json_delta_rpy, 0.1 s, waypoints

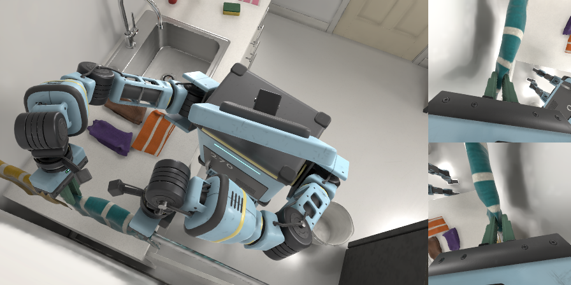R 473 -241 1444, 27 21 -94, 93 20 31, 11. L 431 -69 1441, 34 -17 -93, -93 -20 -30, 12. Base. Camera 476 98 2173, -39 -19 -90, -57 82 7

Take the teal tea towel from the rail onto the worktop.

{"right": {"position": {"x": -1.0, "y": 0.1, "z": 4.2}, "rotation": {"roll": -0.5, "pitch": 0.0, "yaw": 0.4}, "grip": 0.08}, "left": {"position": {"x": -1.2, "y": 0.2, "z": 4.4}, "rotation": {"roll": -0.3, "pitch": 0.4, "yaw": 0.2}, "grip": 0.09}, "base": {"forward": 0.4, "left": 0.7, "turn_left": 0.0}}
